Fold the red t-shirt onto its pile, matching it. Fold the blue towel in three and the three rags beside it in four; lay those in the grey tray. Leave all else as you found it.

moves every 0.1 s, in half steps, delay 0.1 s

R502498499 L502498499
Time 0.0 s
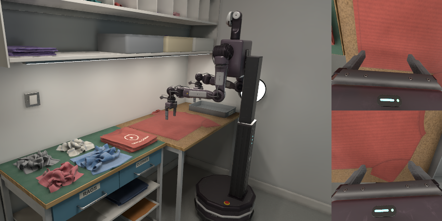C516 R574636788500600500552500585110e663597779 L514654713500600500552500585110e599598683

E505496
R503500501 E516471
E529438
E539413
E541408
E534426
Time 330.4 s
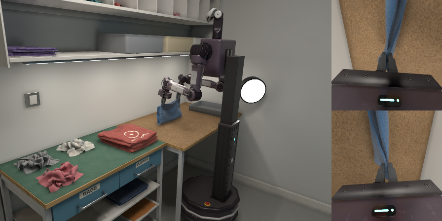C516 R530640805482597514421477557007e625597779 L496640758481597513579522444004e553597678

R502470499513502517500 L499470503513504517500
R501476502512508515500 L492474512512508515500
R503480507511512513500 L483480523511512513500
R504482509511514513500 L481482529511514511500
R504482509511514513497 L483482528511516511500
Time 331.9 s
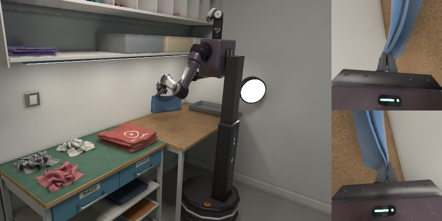C516 R531624810463576554457435562007e628574827 L483624777464577553544564437004e527589663

R501484504511518507500e464484512 L484482532512516508500
R501484504511518507500e466490506 L485484534512516508500
R501486504511518507500e468496501 L484484536511518507500
R500488504508518505500 L484488538510520505500
R498490505508520503500 L483488541508520503500
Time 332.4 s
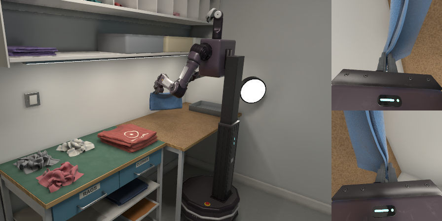C516 R531620812469568567471426561007e619570830 L479620787469568566529573438004e523588667

R497492503506520504500 L485490540505520502500
R497492503505520502500 L486492542505520502500
R499492503505520502500e479520478 L485492540505518502500
R499494503505518502500e483520477 L487492535505516502500
R499494503505514502500 L491492527505514502500
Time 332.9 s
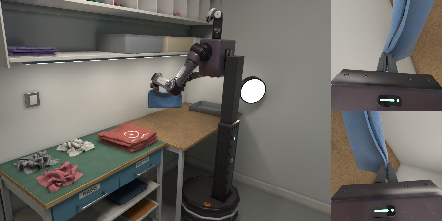C516 R530618813481563575485423561006e612574826 L474618799481564575516577438004e517586676

R501494502504510500500 L494492519504510500500
R503496501503506501500 L498494511503508501500
R502496499501504502500
L503498501
hold
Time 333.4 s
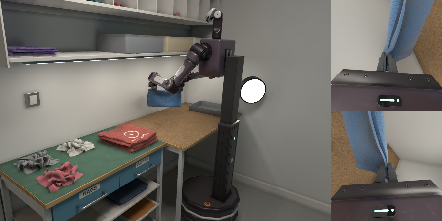C516 R529617814487561578490421560006e609575824 L472617804487561578510579440004e514584681

hold
hold
hold
hold
hold
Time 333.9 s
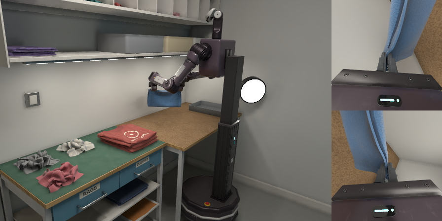C516 R529617814487561578490421560006e609575823 L472617804487561578510579440004e514584681

hold
hold
hold
hold
hold
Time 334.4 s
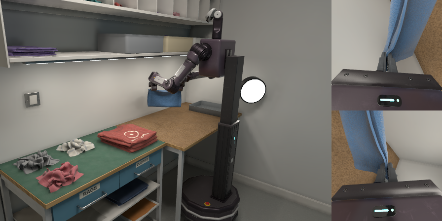C516 R529617814487561578490421560006e609575823 L472617804487561578510579440004e514584681

hold
hold
hold
hold
hold
hold
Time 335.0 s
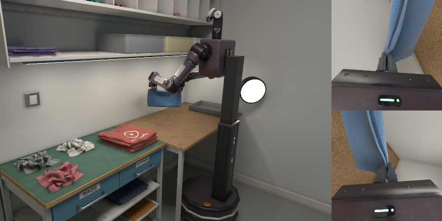C516 R529617814487561578490421560006e609575823 L472617804487561578510579440004e514584681

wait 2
B500497491
B500491475
R505500502 B501486458
B501483450
B501483452
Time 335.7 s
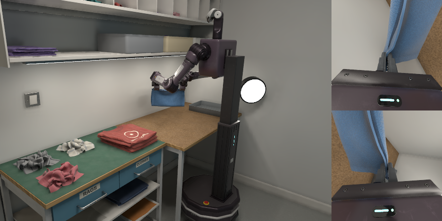C516 R540617823494561579496421561006e619575826 L482617819494561579505579439004e513584691

B501487465
B500494484
hold
B500501500
B500500497
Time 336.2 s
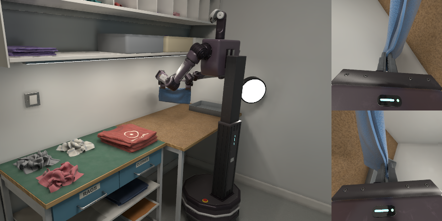C516 R553617833500561579501421561006e633575828 L495617833501561579499579439004e514584705

B500499495
B500498493
B501496492
B501496491
B500496490
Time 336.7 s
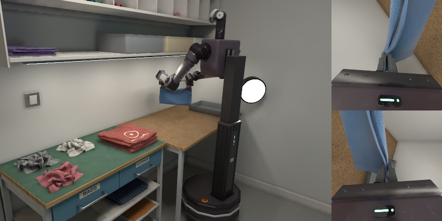C516 R556617835503561579502421561006e636575828 L498617837503561579498579439004e514584708

B500496488
B500496487
B500496486
B500495485
B501494485
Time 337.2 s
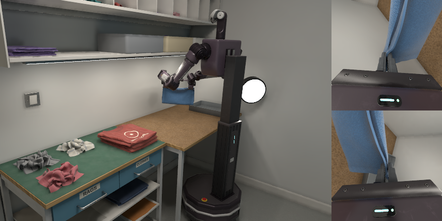C516 R563617839506561579505421561006e642575829 L505617844507561579495579439004e515584714

B501494484
B500494483
B500495483
B500495483
B501494483
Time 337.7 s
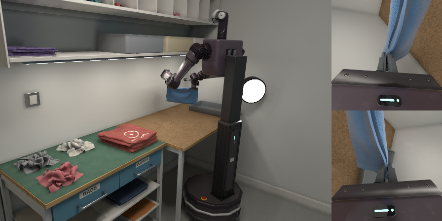C516 R573617844511561578509421560006e651575829 L515617853512561578491579439004e517584722

B501494483
B500494483
B500494483
B501494483
B501495484
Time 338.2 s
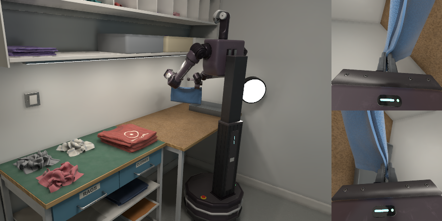C516 R583617849517561577513421560006e660575828 L526617861517561577487579440004e520584730

B500495485
B500495486
B500495486
B500496487
B500496488
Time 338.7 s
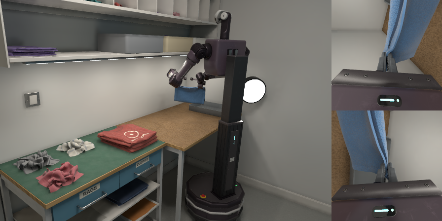C516 R592617852521561576517421559006e668575827 L536617868521561576484579441004e522584738

B501496490
B501497491
B500497492
B500498493
B500498495
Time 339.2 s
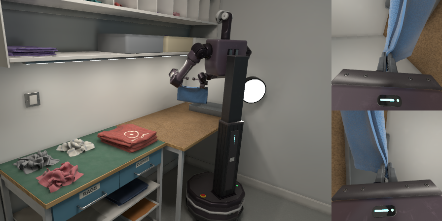C516 R598617854524561575519421558006e674575826 L543617872524561575481579442004e524584743

B500499497
hold
L500498497
hold
hold
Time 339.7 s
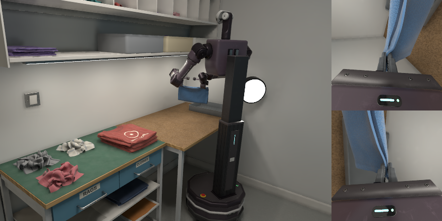C516 R599617854524561575519421558006e675575826 L544617872524561575481579442004e524584744

hold
hold
hold
hold
hold
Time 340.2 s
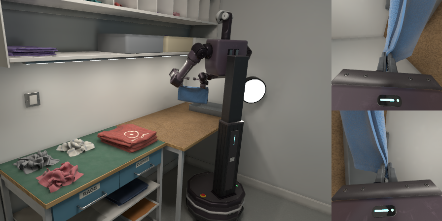C516 R599617854524561575519421558006e675575826 L544617872524561575481579442004e524584744

hold
hold
hold
hold
hold
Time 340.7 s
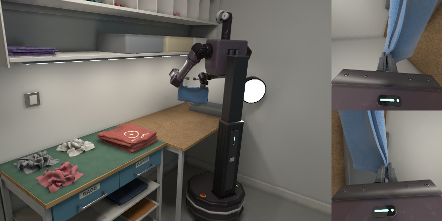C516 R599617854524561575519421558006e675575826 L544617872524561575481579442004e524584744

hold
hold
hold
hold
hold
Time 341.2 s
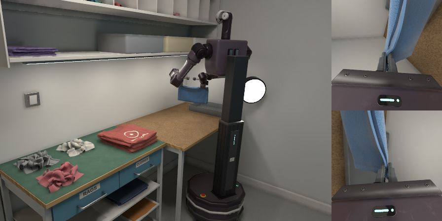C516 R599617854524561575519421558006e675575826 L544617872524561575481579442004e524584744

hold
hold
hold
hold
hold
R501498501 L501498499 B499501499
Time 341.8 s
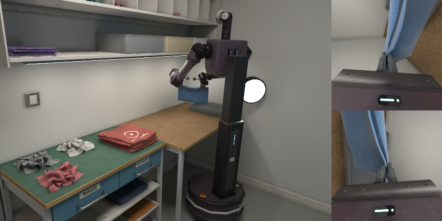C516 R599617854524561575519421558006e675575826 L544617872524561575481579442004e524584744

R502498504 L501498501 B498502498
R500498506 L500498503500498500500 B497504497
R501498508500498500500 L499498504 B496507495
R501498511500496500500 L499498507501498501500 B495509494
R498498514 L498496509502498501500 B494510493
